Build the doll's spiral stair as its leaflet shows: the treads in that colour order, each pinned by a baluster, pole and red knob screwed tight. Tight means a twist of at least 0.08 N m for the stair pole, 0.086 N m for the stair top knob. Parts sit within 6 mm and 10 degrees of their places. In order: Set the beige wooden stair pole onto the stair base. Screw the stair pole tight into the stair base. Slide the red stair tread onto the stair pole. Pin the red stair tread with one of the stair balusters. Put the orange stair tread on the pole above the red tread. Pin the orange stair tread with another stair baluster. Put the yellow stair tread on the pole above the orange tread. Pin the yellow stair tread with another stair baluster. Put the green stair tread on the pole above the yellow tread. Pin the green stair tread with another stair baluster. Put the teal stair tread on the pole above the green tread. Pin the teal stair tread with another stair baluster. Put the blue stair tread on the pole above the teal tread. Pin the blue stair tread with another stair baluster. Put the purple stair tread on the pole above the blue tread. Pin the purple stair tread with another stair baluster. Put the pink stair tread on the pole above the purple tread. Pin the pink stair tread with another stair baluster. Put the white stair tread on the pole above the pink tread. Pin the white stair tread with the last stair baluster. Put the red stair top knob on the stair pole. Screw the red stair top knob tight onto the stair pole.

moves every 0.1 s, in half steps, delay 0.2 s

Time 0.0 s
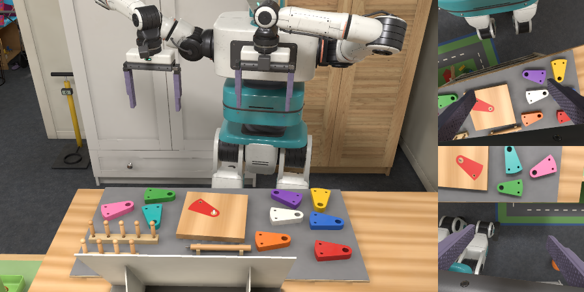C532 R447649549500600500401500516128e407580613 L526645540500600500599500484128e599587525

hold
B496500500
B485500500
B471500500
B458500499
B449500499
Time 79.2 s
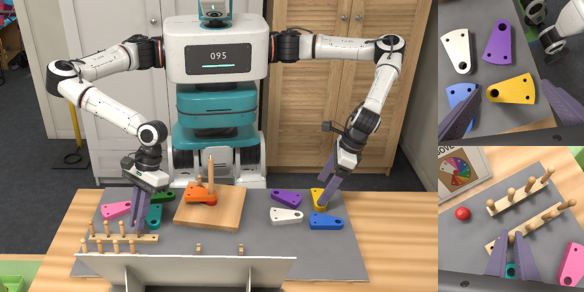C532 R438702477478594474423500564012e390617529 L571706520467594507519500598108e624618579

R523442530
R541446551
R556464572
R570484586
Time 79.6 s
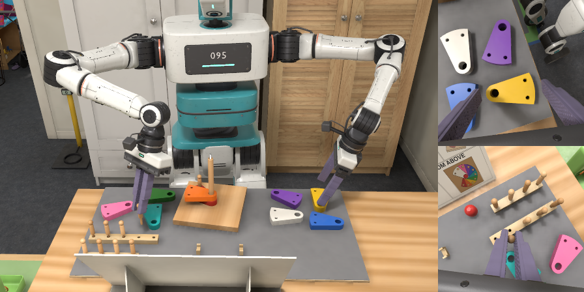C532 R442689482479594473423500564012e389610530 L571706520467594507519500598108e624618579

R574498594
R574502594
R573504591e570488473
R569504585
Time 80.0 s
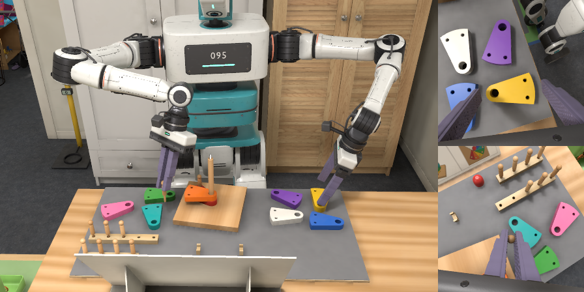C532 R457686501478594473423500564012e397607527 L571706520467594507519500598108e624618579

R554504567
R538504548
R520502527 L500500500
hold
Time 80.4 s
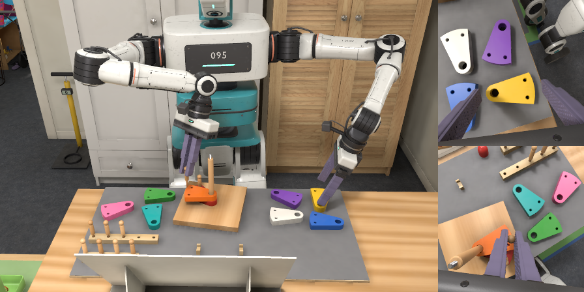C532 R471687518478594473423500564012e413605521 L571706520467594507519500598108e624617579

hold
hold
R501502498 L500502500
R503506499 L501506498
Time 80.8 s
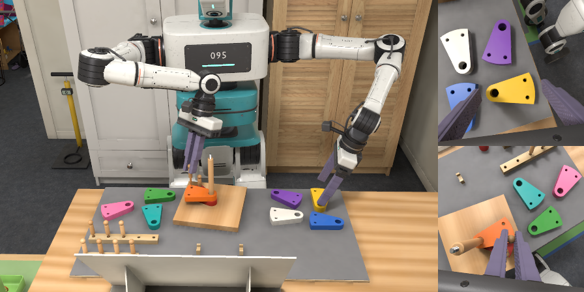C532 R472687520478594474423500564012e416605520 L571706520467594507519500598108e624617579

R503508499 L500510496
R501510498 L500512496
R501510498 L499510497
R500510500 L500510500
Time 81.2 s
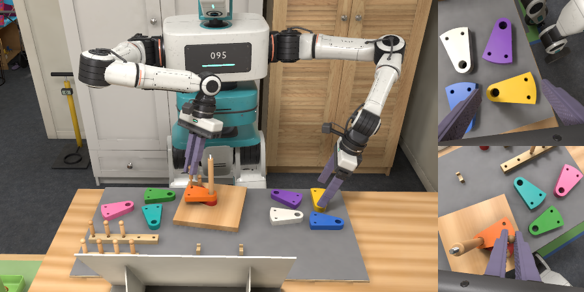C532 R473688520478594474423500564012e416606520 L571708519467594507519500598108e624618578

R499510502 L500512500
R500510500 L500512500
R501512498 L500510500
R501512498 L500510500
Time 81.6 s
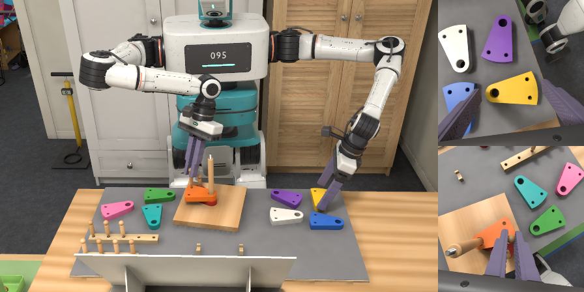C532 R473690520479594474423500564012e417607520 L571710519467594507519500598108e623619577

R500510500 L500512500
R500508500 L500512500
R500510500 L500510500
R500510500 L500510500500500500460
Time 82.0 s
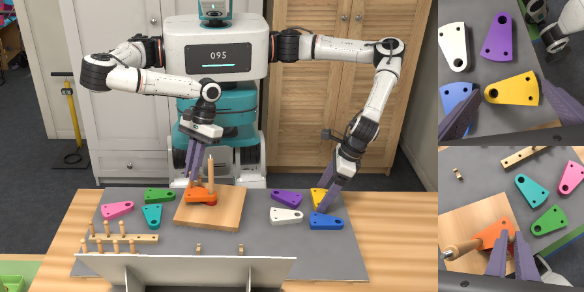C532 R473693519478594474423500564012e417609519 L571713519467594507519500598108e623619577

R500512500 L500506500500500500460
R500512500 L500502500500500500460
R500510500 L500500500500500500460
R500510500 L500500500500500500490
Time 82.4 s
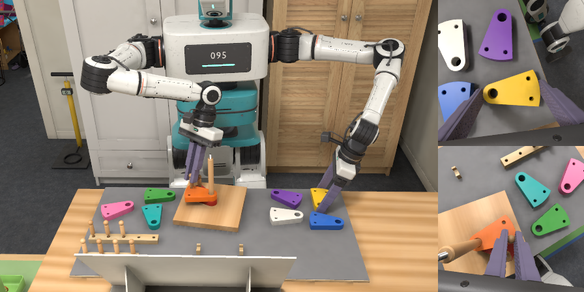C532 R473695520478594474423500564012e417610519 L571714519467594507519500598097e623620576

L500500500500500500490
L500500500500500500490
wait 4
R500500500
hold
hold
hold
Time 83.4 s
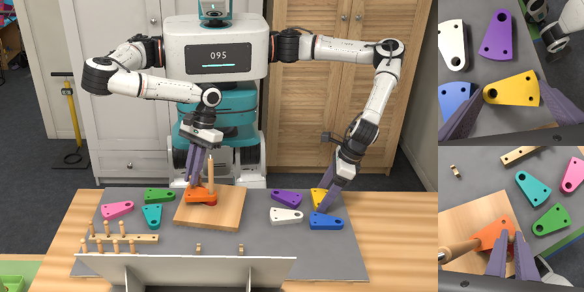C532 R473696520478594474423500564012e418611519 L571714519467594507519500598096e623620576

R500500500500500500515 L498480499
L494458500500496500500
L477434498500484500500
R499498497 L457418495500472500500
R494484493 L431418489500460500500
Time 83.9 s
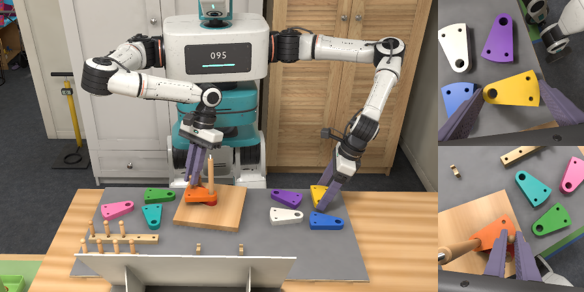C532 R473696520478594474423500564024e418611519 L570710519467594506518500598096e624619577

R483468483 L412428489500450500500e493468489
R461460462 L402436489500440500500e484460473
R438460443 L398442488499432502500e476456461
R423470431 L400446486499430502500
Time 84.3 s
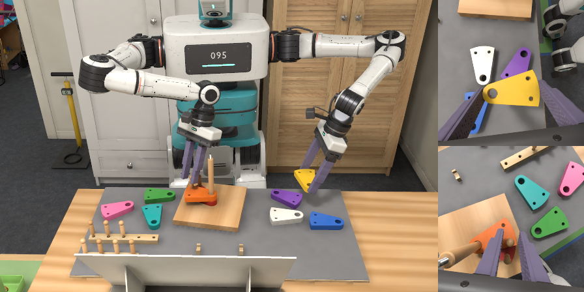C532 R471693518479594474423500564027e415609520 L556693517467594496489500599096e623613578

R416482428 L407450487501430503500
R412490427 L409450487501430503500
R413492425 L408450489499428502500e416426428
R413492425 L408450489499426502500e394418430
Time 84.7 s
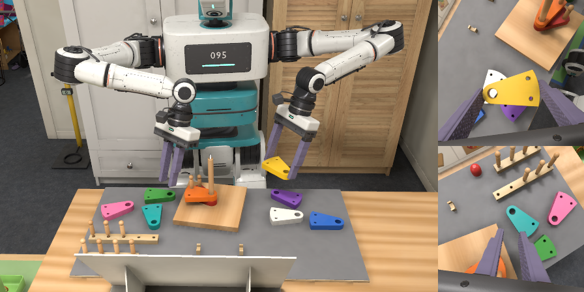C532 R455686503479594474423500564027e396606527 L534680515473594480440500580096e615602567

R408490421 L405446490499424502500
R408490421 L404444490500424500500
R410492426 L403446492500428500500
R427494439 L400450493499434502500
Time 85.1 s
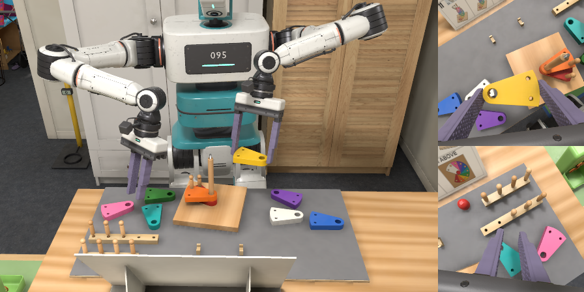C532 R435684486479594474423500564027e383608536 L514669512488594468407500536096e592585551

R448494455 L401454495499440502500e360462493
R471496474 L412474497497452501500
R489498489 L429502497497466501500
L456526498499478502500
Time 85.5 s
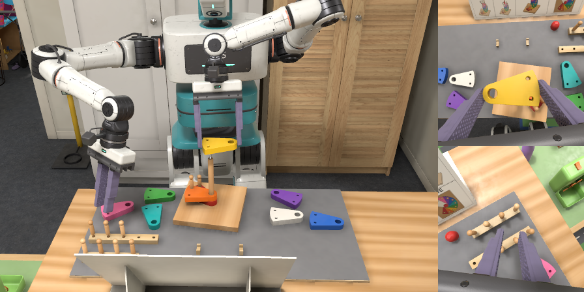C532 R419683473479594475423500564027e378610540 L492658511505594467401500485096e560574546

L482538497499488502500
L496532499
L500514500
L499502502500500500500
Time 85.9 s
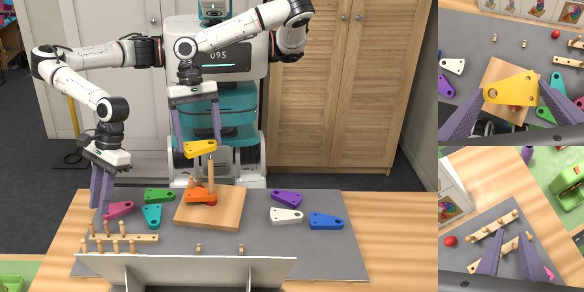C532 R417683471478594474423500564027e377610540 L481662511512594468406500466096e544575544

hold
hold
L498506499
L496516500
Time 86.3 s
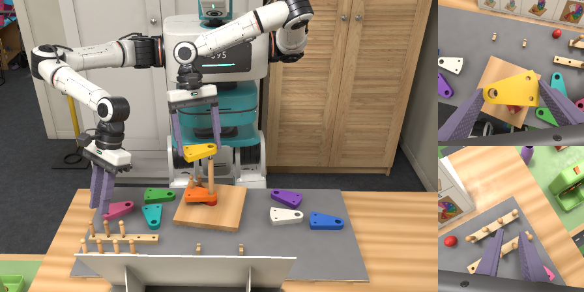C532 R417682471478594474423500564027e377610540 L481663511512594468406500466096e543576544

L496522500
L497524501
L500526500
L500530500
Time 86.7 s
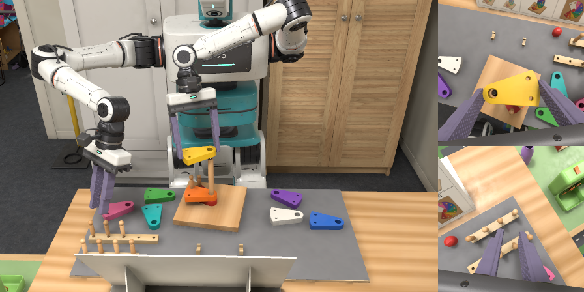C532 R417682471478594474423500564027e377610540 L480666511512594468406500466096e542577543

L500540500
L500556500
L500570500
L500578500
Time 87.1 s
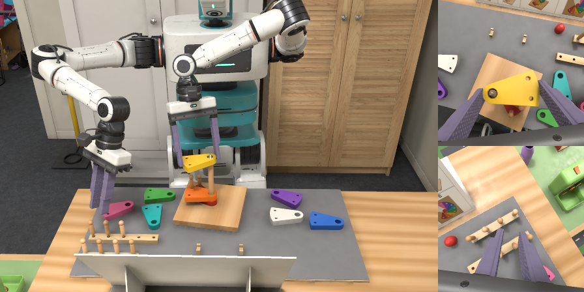C532 R417682471478594474423500564027e377610540 L480674511512594468406500466096e540580541

L500578500
L500572500
L500558500e494546481
L500540500e508548479
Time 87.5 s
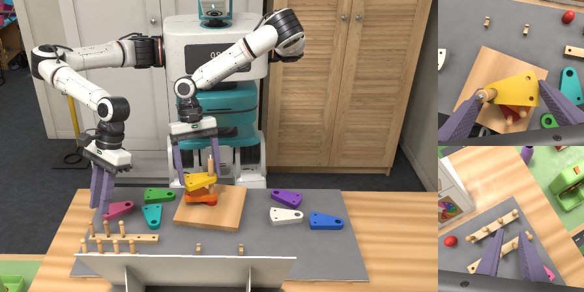C532 R417682471478594474423500564027e377610540 L480690511512594468406500466096e536588538

Re502494501 L500524500e507534486
hold
hold
hold
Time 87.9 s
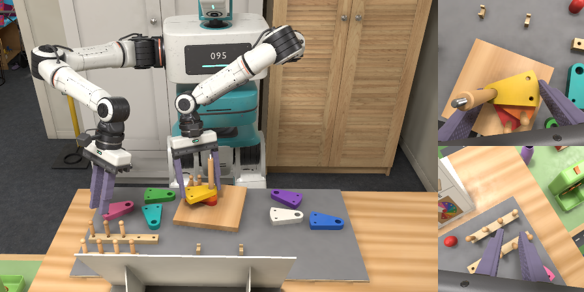C532 R417683471478594474423500564027e377609540 L480700511512594468406500466096e536597534

L500500500500500500512
hold
hold
hold
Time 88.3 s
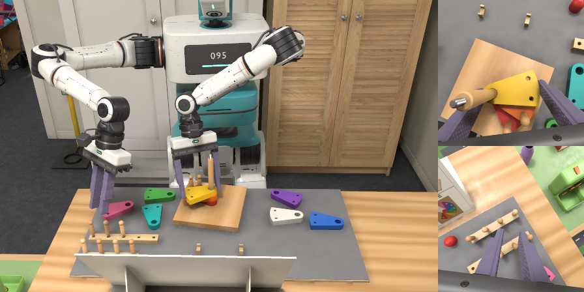C532 R417682471478594474423500564027e378609540 L480700511512594468406500466096e536597534

hold
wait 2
R507506505 L502488494
R515516510 L505470487
R528528517 L521456478504504501500
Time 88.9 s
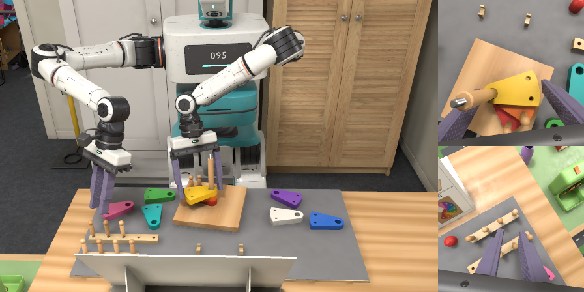C532 R417682471478594474423500564027e378609540 L480700511512594468406500466108e536597534

R540538524 L543448469506510502500
R541536522 L574462468507514503500
R532528518 L602488474510520502500
R517518511 L614510481512524502500
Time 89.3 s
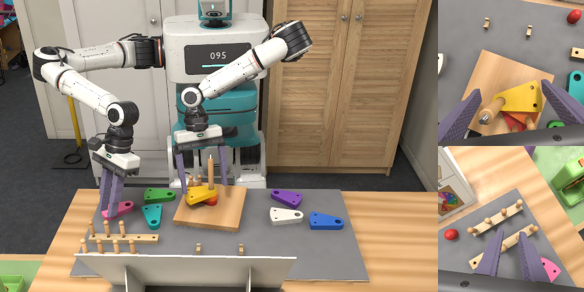C532 R423688475478594474423500564027e379611538 L485691506509595469405500470108e545593534

R507508505 L616524486514526503500
L617530488515526501500
L619532491515528499500e601524531
L619530491515530499500
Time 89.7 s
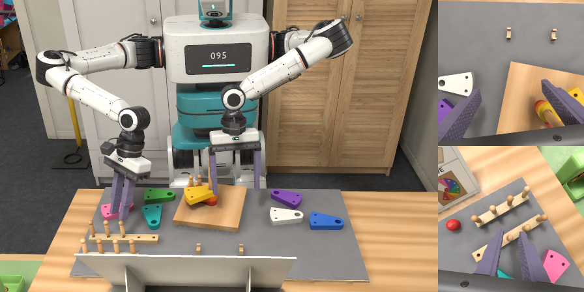C532 R428692478478594474423500564027e381612536 L509692501502597476401499487108e572594537

L619528489515528499500
L619530489516528497500
L620530487514528497500
L617528488512524496500
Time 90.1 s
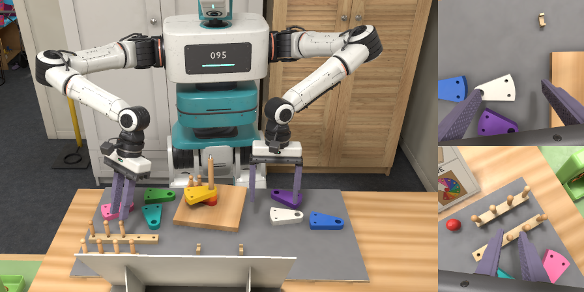C532 R428692478478594474423500564027e381612536 L536699499498599488400499508108e594601545

L613526489510520495500e533520525
L593522492508516496500
L565514492505512498500
L538508495
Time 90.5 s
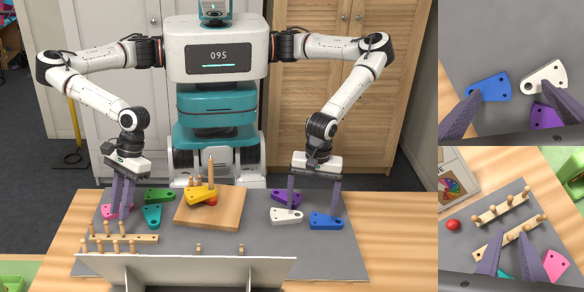C532 R428692478478594474423500564027e381612536 L562705496499600498404499526108e605607552

Le504510501
L502500501
L500500500
hold
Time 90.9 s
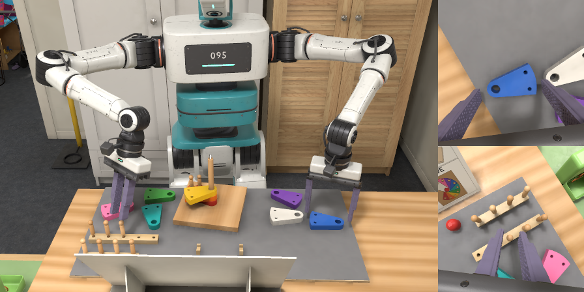C532 R428693478478594474423500564027e381612536 L571707495499600500405499532108e607610554

R500506500
R500518500
R500530500
R500536500
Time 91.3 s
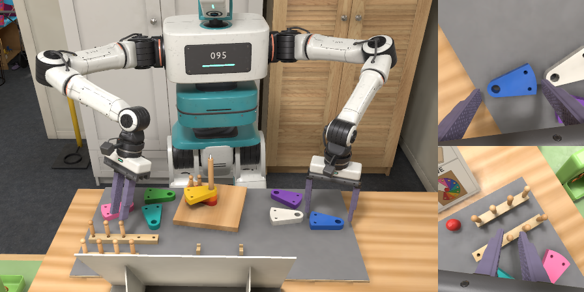C532 R428693478478594474423500564027e381612536 L571707495500600500405500531108e608610554

R500536500
R500530500
R500522500
R500514500500500500473
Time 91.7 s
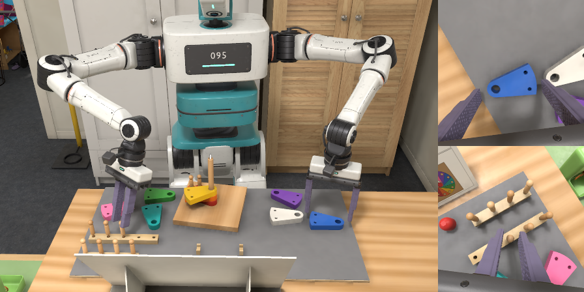C532 R427700478478594474423500564027e382615535 L571707495500600500405500531108e608610554

R500506500
hold
hold
hold
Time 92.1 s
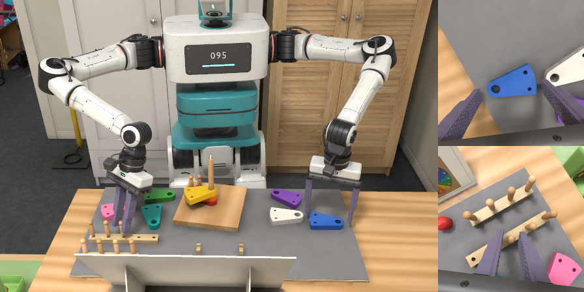C532 R428704478478594474423500564027e383617534 L571707495500600500405500531108e608610554

hold
hold
R500490500
R500474500
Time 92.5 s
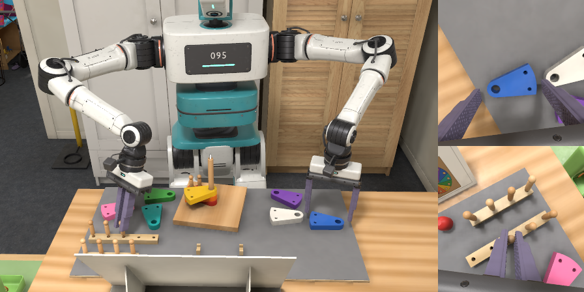C532 R428704478478594474423500564012e383617534 L571707495500600500405500531108e608610554

R504456501
R507442505
R523438519e506466500
R548440537
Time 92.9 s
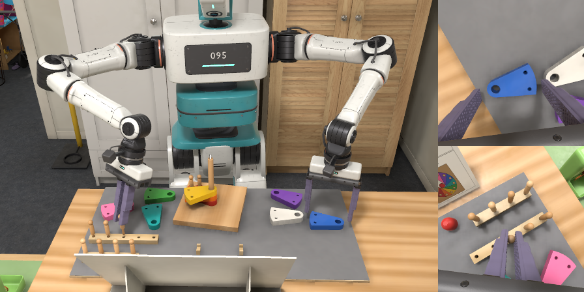C532 R428697478478594474423500564012e382615535 L571707495500600500405500531108e608610554

R572454554
R586472568
R592484573
R594492574
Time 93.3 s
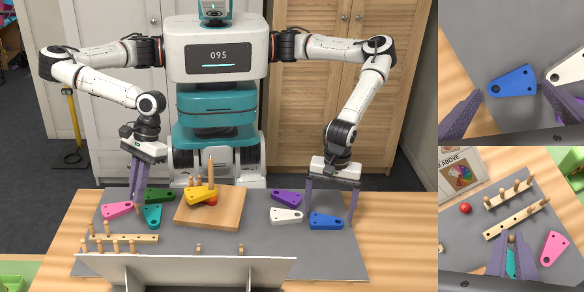C532 R440685487478594473423500564012e385608534 L571707495500600500405500531108e608610554

R592494573e577482465
R587494571
R573496557
R551498540
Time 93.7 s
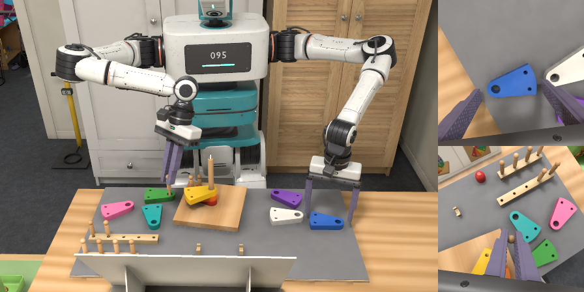C532 R461683504478594473423500564012e400605526 L571707495500600500405500531108e608610554

R530500522
R512500509
hold
hold
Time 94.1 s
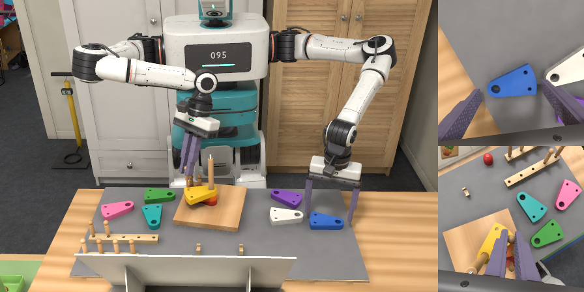C532 R471682511478594474423500564012e412603522 L571707495500600500405500531108e608610554

hold
R499506497501500498500
R499510497501500496500
R499512497501500496500
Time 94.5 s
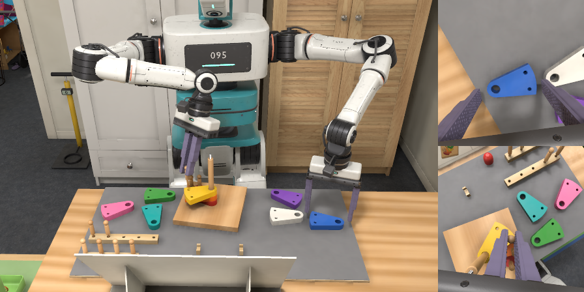C532 R471682511479594474423500564012e412603522 L571707495500600500405500531108e608610554

R498512499503500497500
R500512500
R500510500
R500510500
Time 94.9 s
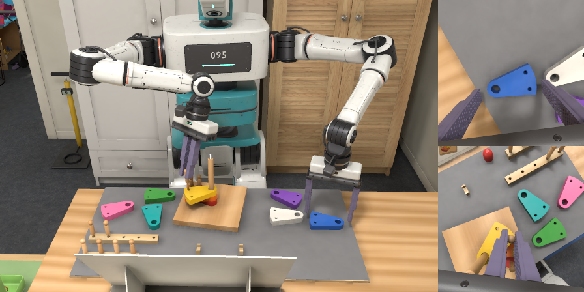C532 R470685511481595476423501564012e410605522 L571707495500600500405500531108e608610554

R500512500
R501512498
R501512498
R500512500
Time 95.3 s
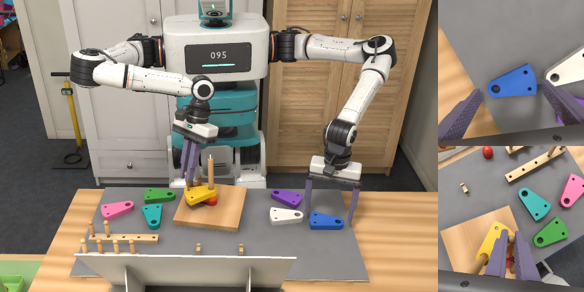C532 R471687511481595476423501564012e410606521 L571707495500600500405500531108e608610554

R500510500
R500510500
R500512500
R500512500
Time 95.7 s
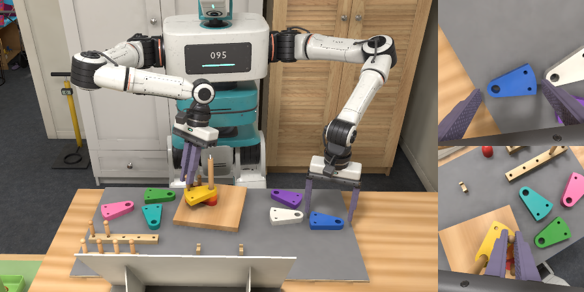C532 R471690511481595476423501564012e411608521 L571707495500600500405500531108e608610554

R500512500
R500510500
hold
hold
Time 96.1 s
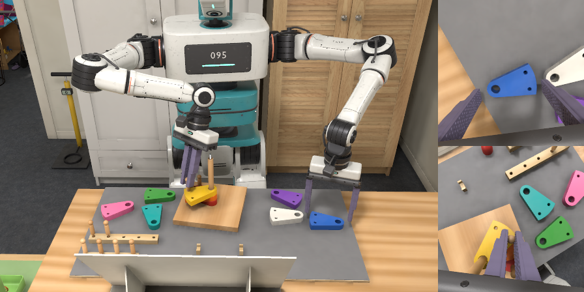C532 R471692511481595476423501564012e411609521 L571707495500600500405500531108e608610554

R500504500500500500515
hold
hold
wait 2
R500500500
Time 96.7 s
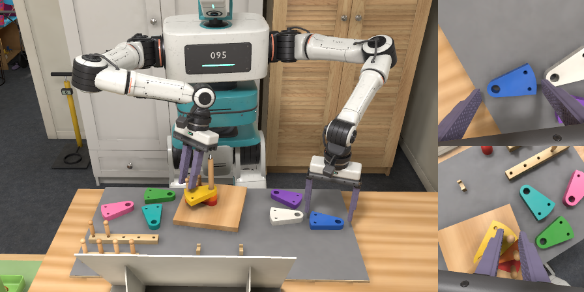C532 R471693511481595476423501564027e411610521 L571707495500600500405500531108e608610554

R498496499
R494482493501498498500
R488464485503496497500
R477450476509488493500
R463450473518478487500
